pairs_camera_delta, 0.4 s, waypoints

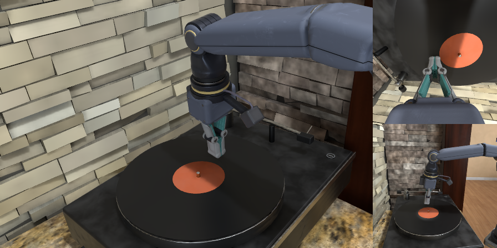R 57 45 661, 12 78 61, -74 48 -47, 0. Camera 535, -11 -87 -47

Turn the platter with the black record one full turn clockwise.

position x=-8 y=+21 z=+5 rotation rx=+0.1 ry=-0.2 rz=+0.2
